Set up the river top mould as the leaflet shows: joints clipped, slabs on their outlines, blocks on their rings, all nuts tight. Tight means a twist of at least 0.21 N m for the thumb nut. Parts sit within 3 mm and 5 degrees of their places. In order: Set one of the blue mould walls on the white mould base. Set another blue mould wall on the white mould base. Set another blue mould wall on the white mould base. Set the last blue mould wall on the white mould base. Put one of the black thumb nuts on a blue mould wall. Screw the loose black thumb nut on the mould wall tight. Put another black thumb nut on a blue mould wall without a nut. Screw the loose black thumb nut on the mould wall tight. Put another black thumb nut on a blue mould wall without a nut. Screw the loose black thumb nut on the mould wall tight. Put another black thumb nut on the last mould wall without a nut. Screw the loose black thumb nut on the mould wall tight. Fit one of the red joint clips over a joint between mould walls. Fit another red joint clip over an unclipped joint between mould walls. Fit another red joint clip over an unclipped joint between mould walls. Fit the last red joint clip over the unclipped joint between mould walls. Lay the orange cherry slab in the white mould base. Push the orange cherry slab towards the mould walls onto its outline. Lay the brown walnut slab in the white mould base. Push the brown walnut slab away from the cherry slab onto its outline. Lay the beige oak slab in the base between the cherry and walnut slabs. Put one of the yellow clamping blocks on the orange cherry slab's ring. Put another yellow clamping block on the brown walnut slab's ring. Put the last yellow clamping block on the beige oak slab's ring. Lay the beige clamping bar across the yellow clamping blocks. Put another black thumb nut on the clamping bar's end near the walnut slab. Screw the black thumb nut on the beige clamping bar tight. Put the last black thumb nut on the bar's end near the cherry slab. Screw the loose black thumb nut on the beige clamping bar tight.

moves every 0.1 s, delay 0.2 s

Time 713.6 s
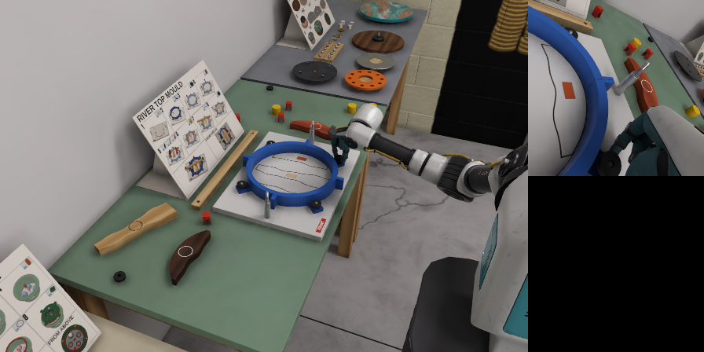C538 R559727571501600500463500593013t514528624i516566626m507545569r490541563l479540556e622687488

Rt502495500i499504500
Rt497497499i503502499
Rt489500500i510499500
Rt484505500i515495500
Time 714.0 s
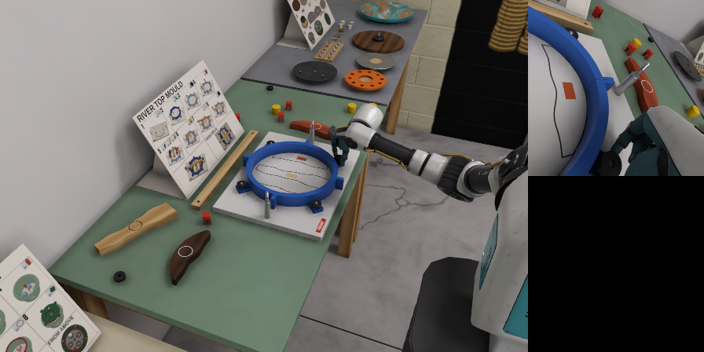C538 R559727570500600500463500593019t516523624i515569626m507545569r490541563l479540556e622687488

Rt485508500i514492500
Rt493510500i507492499
Rt502511499i498490498
Rt509513499i493488497
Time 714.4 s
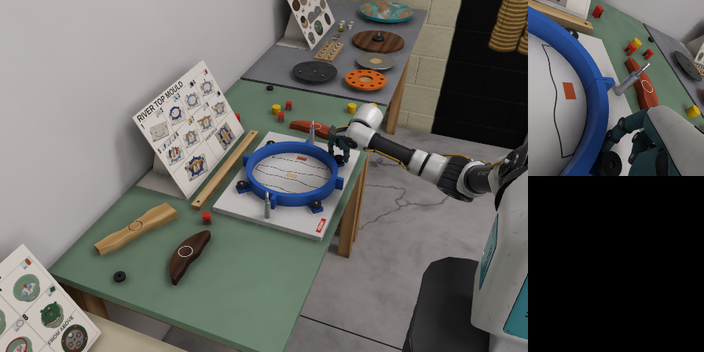C538 R559727571501600500463500593007t498531624i532561625m507545569r490541563l479540556e622687488

Rt511508499
Ri494490497
Rt511507499
Rt511507498i493491496
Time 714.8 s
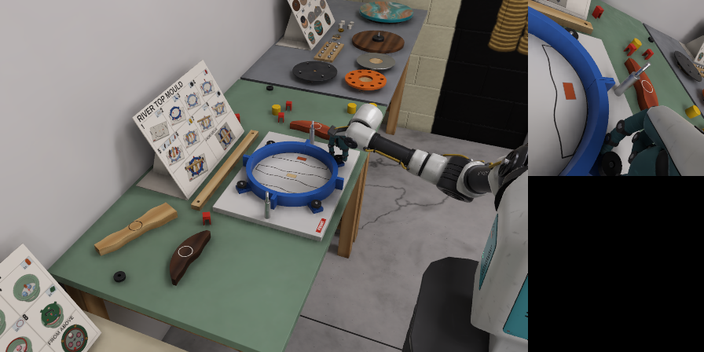C538 R559727571500600500463500593005t502533624i529560626m507545569r490541563l479540556e622687488

Rt511508498i492491496
Rt512509497i492490496
Rt512511497i493489496
Rt511512496i494488496
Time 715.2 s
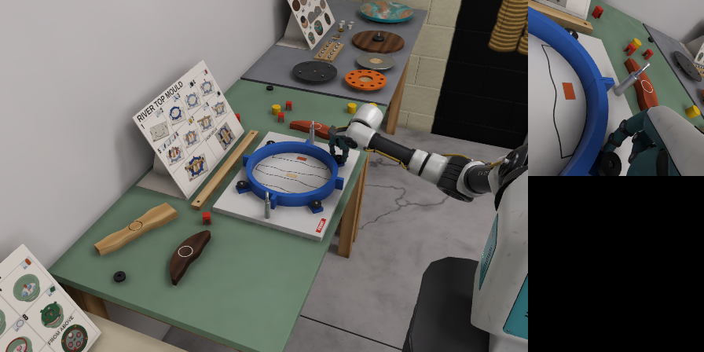C538 R559727571500600500463500593011t508529625i522564626m507545569r490541563l479540556e622687488

Rt510513496
Rt505500500i497500500
Rt502498500i499503500
Rt501496500i499505500
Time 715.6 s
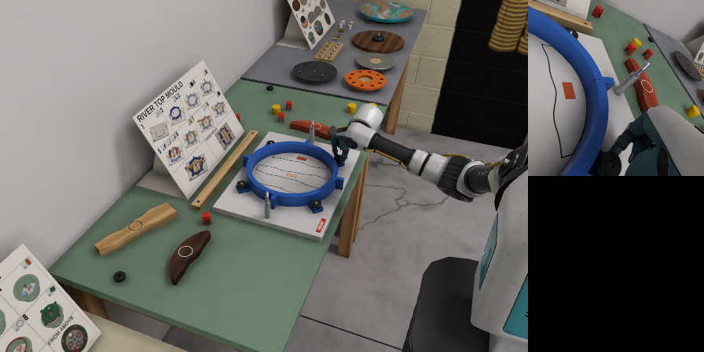C538 R559727571501600500463500593014t516526625i515566626m507545569r490541563l479540556e622687488

Rt499497499i501503499
Rt492498500i507501500
Rt485503500i514497500
Rt483507500i515493500
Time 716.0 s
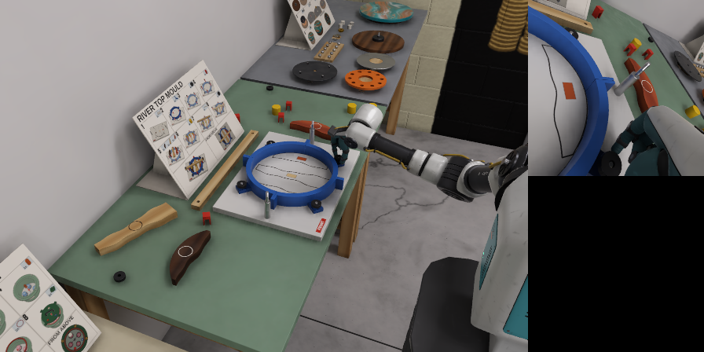C538 R559727571501600500463500593019t514523624i517569626m507545569r490541563l479540556e622687488

Rt489509500i510492500
Rt499510500i502491499
Rt507512499i495488497
Rt511513498i493487496
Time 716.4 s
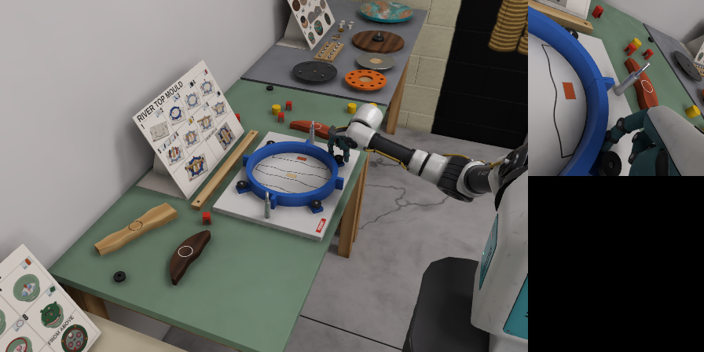C538 R559727571501600500463500593004t499533625i531560626m507545569r490541563l479540556e622687488

Rt511507499i494490497
Ri494491497
Rt511506499i493491497
Rt511507498i492491496
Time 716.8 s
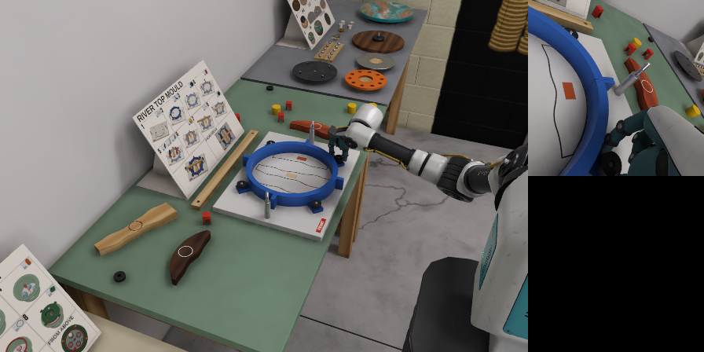C538 R559727571500600500463500593004t502533624i529559626m507545569r490541563l479540556e622687488

Rt512508497i492491496
Rt513510497i493490496
Rt513511497i494489496
R501498498t511513496
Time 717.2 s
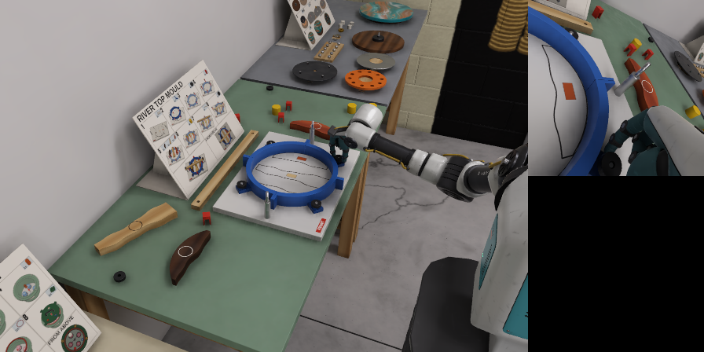C538 R559727571500600500463500593011t508528624i521563626m507545569r490541563l479540556e622687488

Rt509514496i498488496
Rt504499499i498501500
Rt502496500i498504500
Ri499504500
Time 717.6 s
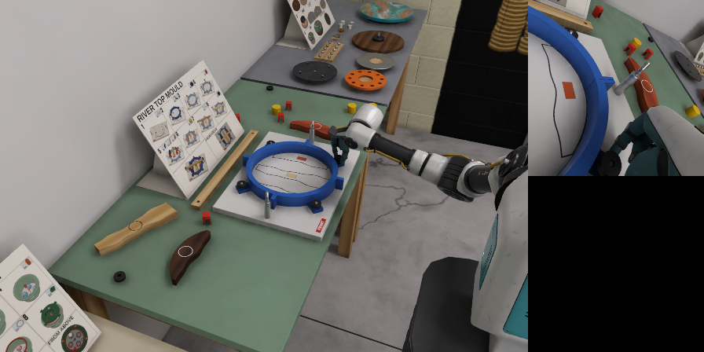C538 R559727571501600500463500593014t515526625i516565626m507545569r490541563l479540556e622687488

Rt495498500i504503500
Rt487501500i511499500
Rt483506500i515494500
Rt485508500i513492500
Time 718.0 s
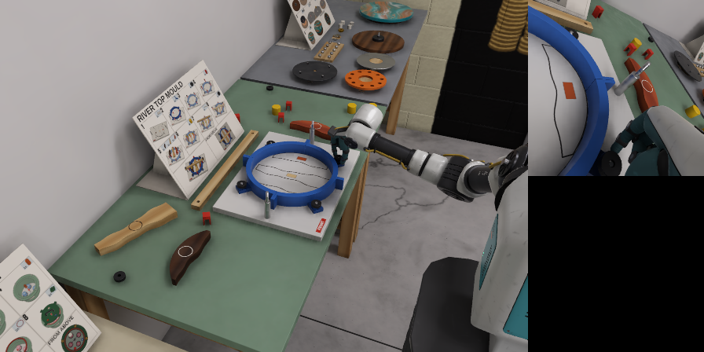C538 R559727571501600500463500593018t508524625i523568626m507545569r490541563l479540556e622687488

Rt495509500i505491499
Rt505512499i498489498
Rt511513498i493487496
Rt511508499i493490497
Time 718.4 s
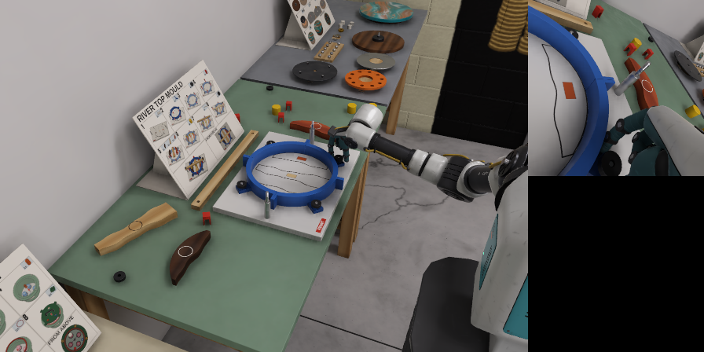C538 R559727571501600500463500593004t499533625i531560626m507545569r490541563l479540556e622687488

hold
Rt511507499i494491496
Rt512507498i493491496
Rt513508498i492490496
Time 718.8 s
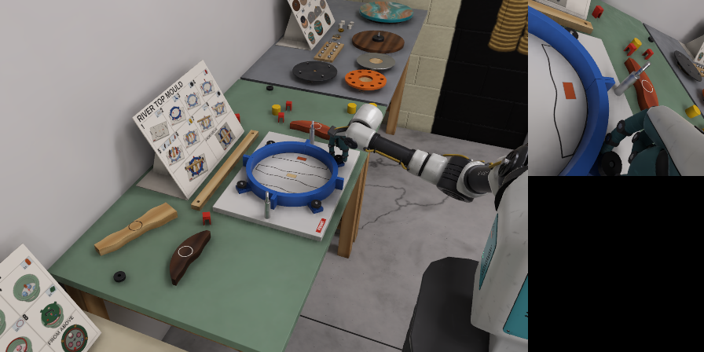C538 R559727571500600500463500593005t502533624i528560626m507545569r490541563l479540556e622687488

Rt513509497i492490496
Rt513511497i493489496
Rt512513496i495488496
Rt510514496
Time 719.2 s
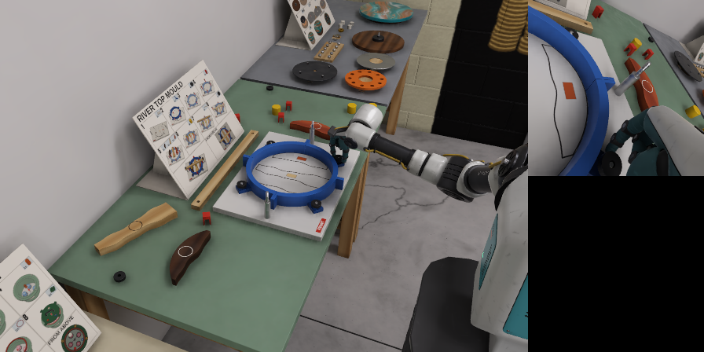C538 R559727571501600500463500593012t509527625i520565626m507545569r490541563l479540556e622687488

Rt505500500i498500500
Rt503497500i499503500
Rt502496500i499504500
Rt498497499i502503499
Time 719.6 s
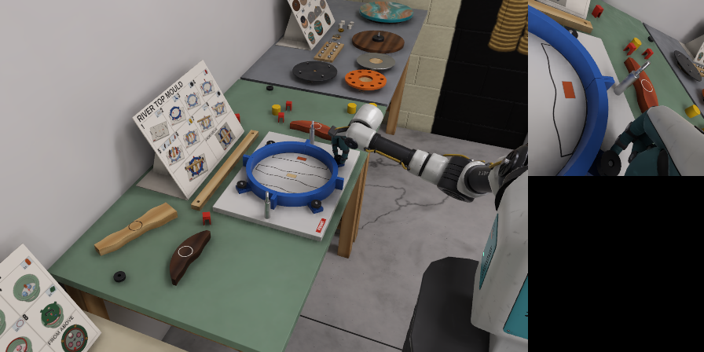C538 R559727571501600500463500593016t515525625i515567626m507545569r490541563l479540556e622687488

Rt490500499i508500499
Rt484504500i514496500
Rt484508500i515492500
Rt491509500i509491500
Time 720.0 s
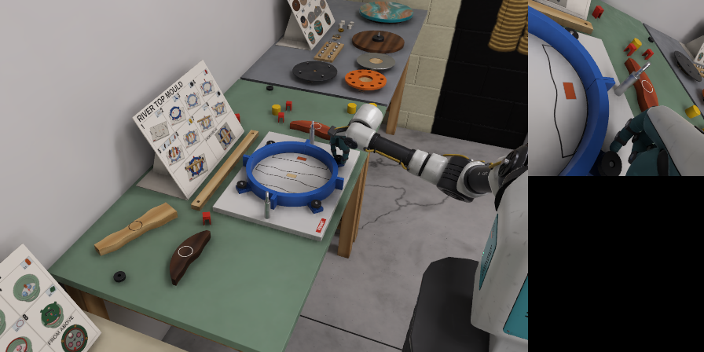C538 R559727570501600500463500593017t507524624i523568625m507545569r490541563l479540556e622687488

Rt501511500i500490499
Rt509512499i494488497
Rt510512498i492487496
Rt511507499i493490497
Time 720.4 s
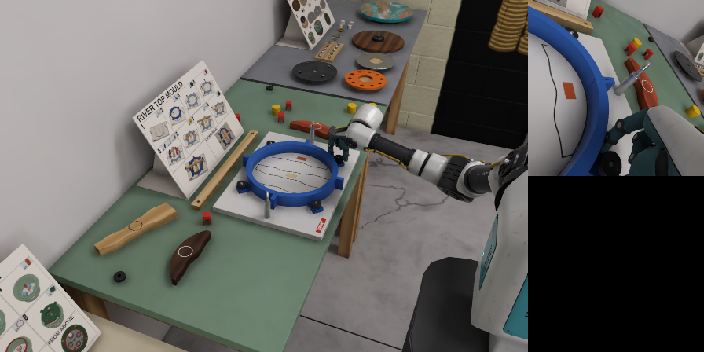C538 R559727571501600500463500593003t500534625i531560626m507545569r490541563l479540556e622687488

Rt511506499
Rt512507499i493490496
Rt512508498i493490496
Rt512509497i492490495
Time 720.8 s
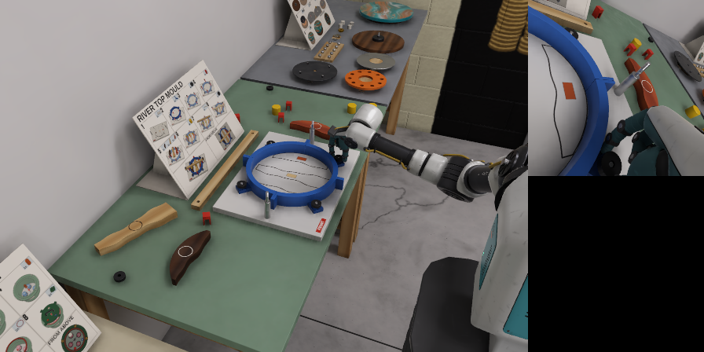C538 R559727571500600500463500593007t504531625i528561626m507545569r490541563l479540556e622687488

Rt512510497i493489496
Rt511512496i494488496
Rt510513496i496487496
hold
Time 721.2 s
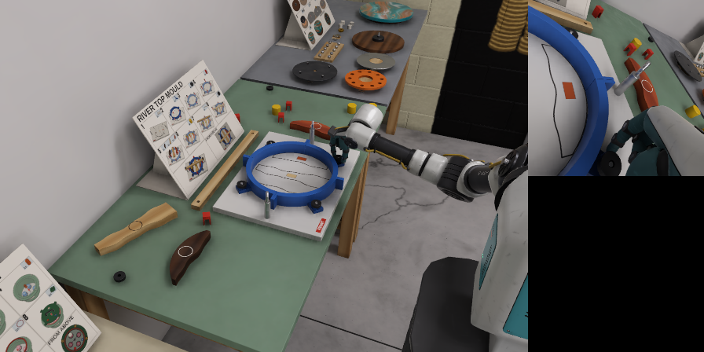C538 R559727571501600500463500593012t512528625i519565626m507545569r490541563l479540556e622687488

Rt503498500i498501500
Rt501495500i499504500
Rt499495500i500504500
R500498499t493498500i506502500
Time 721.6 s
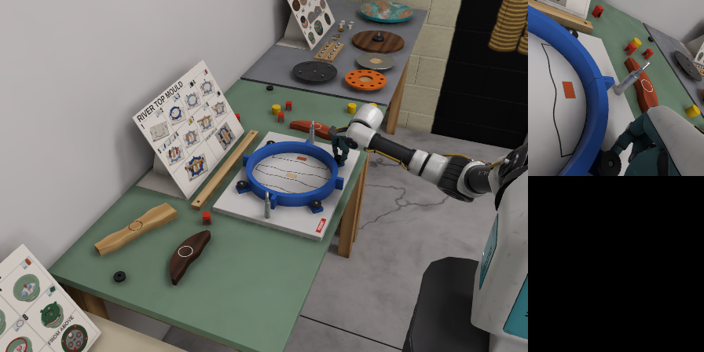C538 R559727571501600500463500593015t517525625i515567626m507545569r490541563l479540556e622687488

Rt486502500i512498500
Rt483507500i516494500
Rt488509499i512492499
Rt497510499i504491499
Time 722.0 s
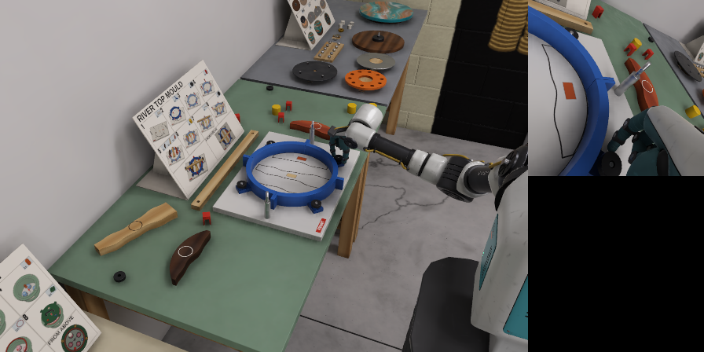C538 R559727571501600500463500593016t504525625i527567626m507545569r490541563l479540556e622687488

Rt506512499i496489498
Rt509512499i492487497
Rt510507500i493490497
Rt511506500i494491497
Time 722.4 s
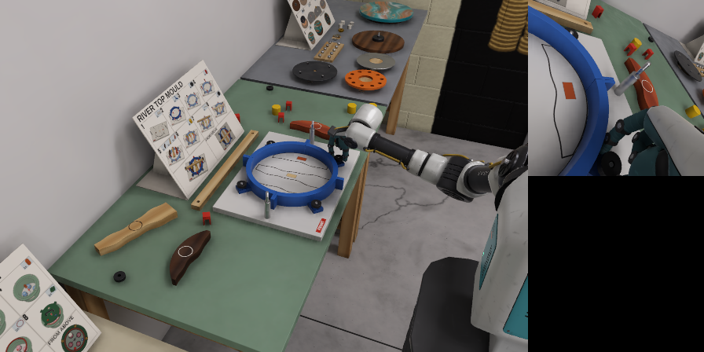C538 R559727571500600500463500593002t501534624i530559626m507545569r490541563l479540556e622687488

Rt511506499i494491496
Rt512507498i493491496
Rt512508497i492491496
Rt513509497i493490496
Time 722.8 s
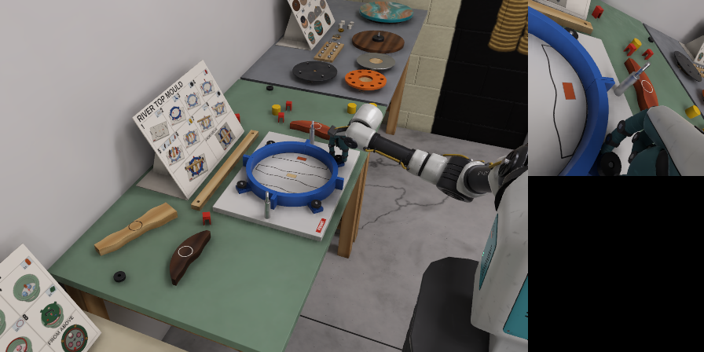C538 R559727571500600500463500593007t504531625i527561626m507545569r490541563l479540556e622687488

Rt512511497i493489496
Rt511513496
Rt509514496
Rt504500499i498501500
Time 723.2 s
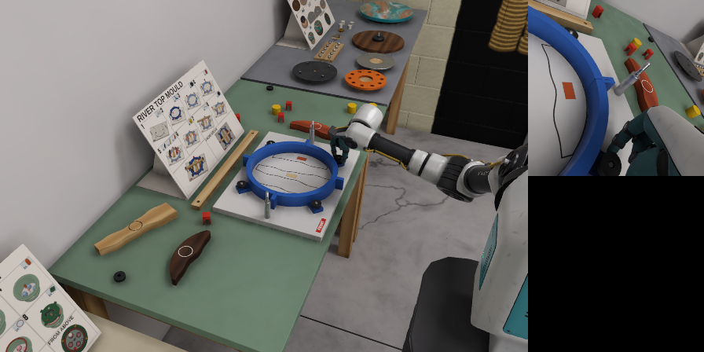C538 R559727571500600500463500593013t513527625i517564626m507545569r490541563l479540556e622687488

Rt502497500i498504500
Rt502496500i499505500
Rt497497500i503503500
Rt489500500i510500500
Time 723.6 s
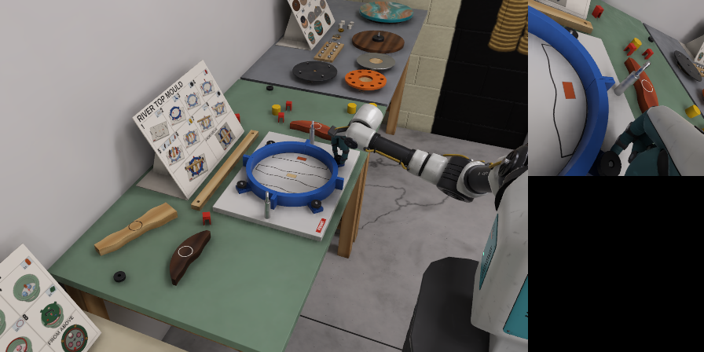C538 R559727571501600500463500593018t517523625i515569626m507545569r490541563l479540556e622687488

Rt483505500i515495500
Rt484508500i514492500
Rt493510499i507492499
Rt503511499i499490498
